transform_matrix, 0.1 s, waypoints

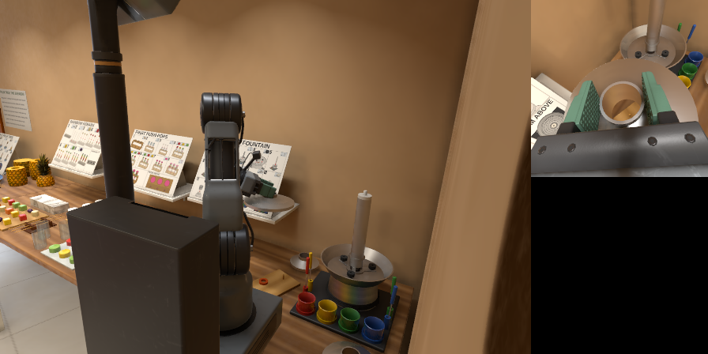R 476 84 371, 51 -78 -37, -83 -56 4, 51. Base. Camera -481 -359 727, 86 42 -28, 44 -90 4
matrix: 0.236 -0.829 0.507 0.476 -0.286 -0.557 -0.779 0.084 0.929 0.039 -0.369 0.371; gripper: 0.051
base: 0.000 0.000 0.000

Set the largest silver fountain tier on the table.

matrix: 0.327 -0.795 0.511 0.458 -0.292 -0.599 -0.746 0.130 0.899 0.094 -0.428 0.355; gripper: 0.041
